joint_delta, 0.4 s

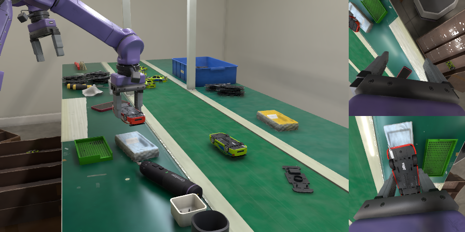R joints 158 1 -30 105 34 -68 -78, 445 -418 117, 0 6 -100, -86 51 3, 58. L joints 150 -6 37 67 28 -94 64, 500 -47 267, -4 -25 -97, -1 97 -25, 94. Torso joints 565. Camera -355 -985 419, 85 43 -31, 45 -89 -1

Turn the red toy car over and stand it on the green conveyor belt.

R517545627404594320543490 L432557541514534641399470
